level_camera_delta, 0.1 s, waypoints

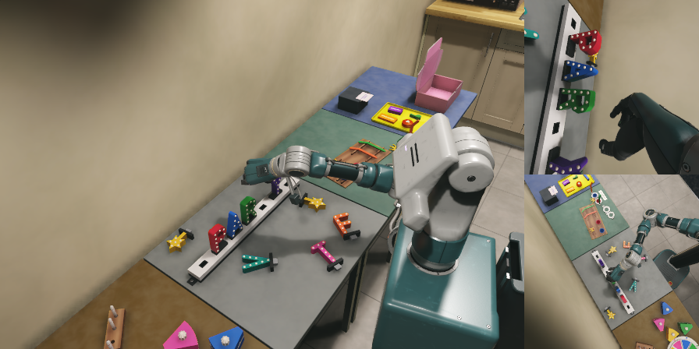R -53 872 1010, -12 73 67, -98 0 -17, 29, tips 15 16 124, 15 78 125, 6 44 74, -10 41 66, -22 39 59. Base. Camera 1045, -2 64 77, 100 4 0

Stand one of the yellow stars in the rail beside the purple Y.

R404498466477507511501t500500500i500500500m500500500r500500499l500500500 B500500500
